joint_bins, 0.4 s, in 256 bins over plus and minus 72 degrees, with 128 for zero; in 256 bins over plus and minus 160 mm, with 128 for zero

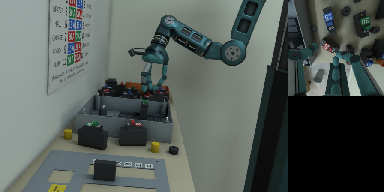R joints 25 4 110 41 -99 116, 411 -72 90, 1 2 -100, -63 -77 -3, 35, tips 0 -60 152, 8 5 153, -7 4 152. Torso joints 800. Base. Camera 605 980 300, -15 -96 -23, -99 13 10

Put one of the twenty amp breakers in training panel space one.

128 127 122 127 134 123 60 128 128 128 128 128 128 128 128 128 128 128 128 128
